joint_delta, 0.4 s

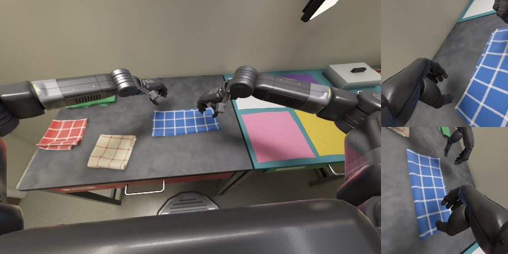R joints 72 48 -82 111 66 -57 14, 450 -117 929, -1 -8 -100, 63 77 -6, 39, tips 15 20 124, 21 74 126, 4 74 125, -13 74 122, -27 76 110. L joints 87 38 -105 93 58 -33 39, 560 92 918, 10 -8 -99, -81 57 -13, 38, tips 15 -20 124, 21 -74 125, 4 -74 126, -13 -74 122, -28 -76 109. Torso joints 333. Base. Head -5 56. Camera 71 -7 1412, 54 -5 -84, -9 -100 0

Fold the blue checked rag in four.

R504485476492546543385501t500500500i500500500m500500500r500500500l500500500 L526462471451737546198499t500500500i500500500m500500500r500500500l500500500 B500500500 E501500
